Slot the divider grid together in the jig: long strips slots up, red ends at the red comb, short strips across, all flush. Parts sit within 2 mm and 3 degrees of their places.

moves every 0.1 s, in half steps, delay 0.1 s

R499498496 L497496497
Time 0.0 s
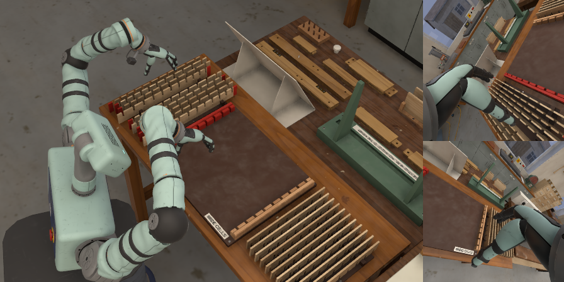C552 R482815483500600500596500526081t513490603i518589604m503590605e470780403 L453825576500600500404500473081t513510603i518411604m503410605e377827591

R497490497 L497490497
R494476496e489476499 L494474496e495478497
R492458496501500497500e482456497 L492458496501500497500e486454496
R492446494e480446496 L492446494e480438492
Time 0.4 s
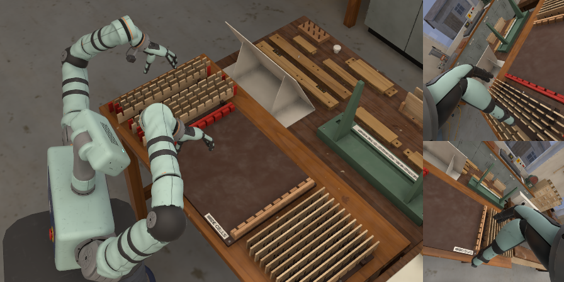C552 R482812483500600500596500526081t513490603i518589604m503590605e469778403 L453821576500600500404500474081t513510603i518411604m503410605e377825591

R492444496e481450500 L492442494e486434490
R499450496e484454501 L499448496e489438491
R506460498e487458500 L504458499e487444494
R506464498e490460501 L504462499e487446494
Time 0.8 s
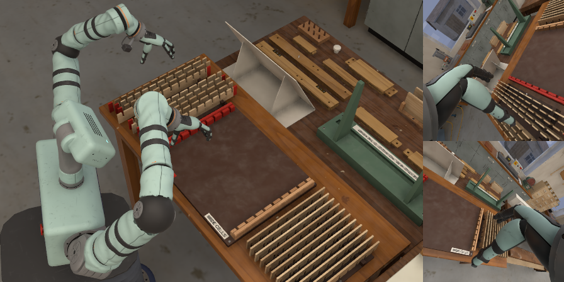C552 R481800483501600500596499526081t513490603i518589604m503590605e464766402 L452810576501600500404501473081t513510603i518411604m503410605e373811589

R502464499e492460501 L502464499500500500500e487448494
R501468497e494462502 L499468498e485450494
R501482497501500502500e498472501 L499480498500500500500e491464497
L501496497
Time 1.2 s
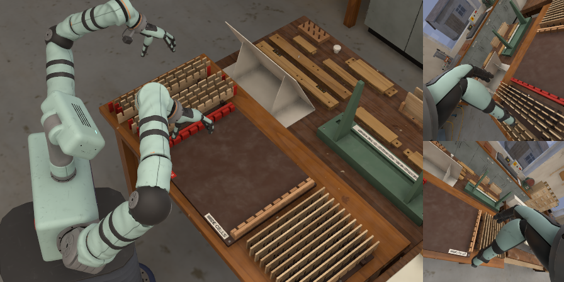C552 R482794483501600500596499526081t513490603i518589604m503590605e462757402 L453803576500600500404500473081t513510603i518411604m503410605e370800587

R501500497
hold
hold
hold
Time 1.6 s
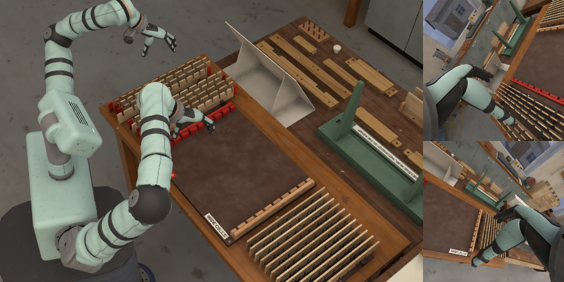C552 R483794483500600500596500527081t513490603i518589604m503590605e462756402 L453804576500600500404500474081t513510603i518411604m503410605e370798587

B503498505
L494494496 B512493519
B522487537
B530482550
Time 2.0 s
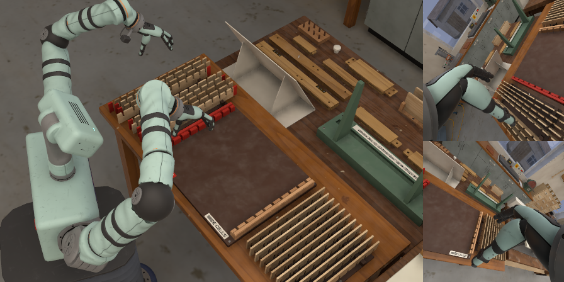C552 R483793486501600500595499530081t513490603i518589604m503590605e466756403 L450803578501600500405501470081t513510603i518411604m503410605e369798586

B533480553
B530482548
B521488534
B510495516
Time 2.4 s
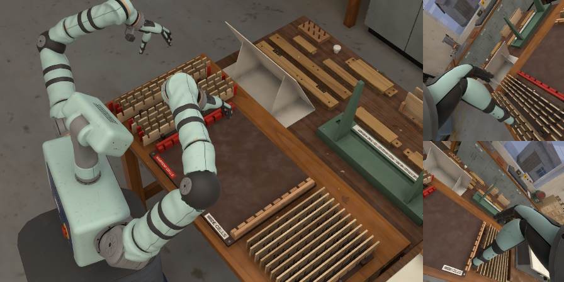C552 R497795496499600500590501544081t513490603i518589604m503590605e488756412 L450804582499600500410499456081t513510603i518411604m503410605e365798579

hold
hold
hold
hold
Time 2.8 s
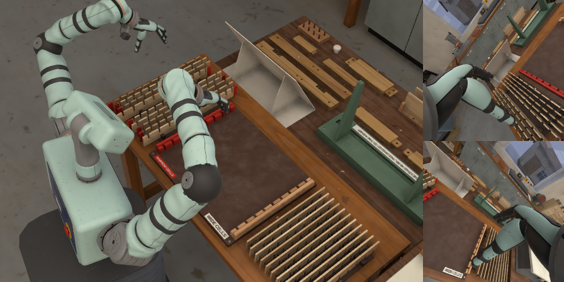C552 R493793499501600500589500546081t513490603i518589604m503590605e491755414 L446803584501600500411501455081t513510603i518411604m503410605e364799578

hold
hold
hold
hold
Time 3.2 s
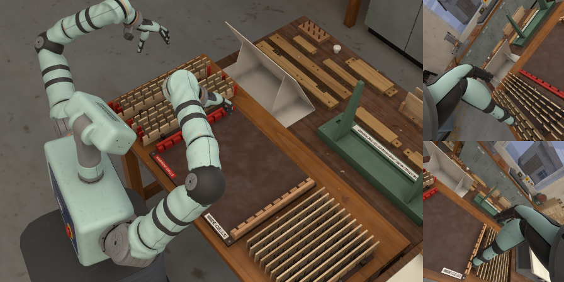C552 R496794498500600500589500545081t513490603i518589604m503590605e491756414 L448803583500600500411500455081t513510603i518411604m503410605e364798577

hold
hold
L504498499
L509498503504498499500
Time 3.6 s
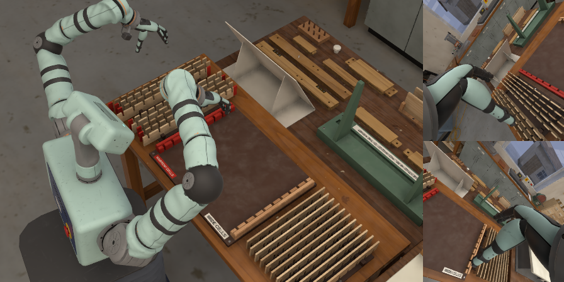C552 R495794498500600500589500545081t513490603i518589604m503590605e491756414 L447803584500600500411500455081t513510603i518411604m503410605e364798578

L514500510505498496500
L519500519508498491500
L524500528511496488500
L530502534517496488500
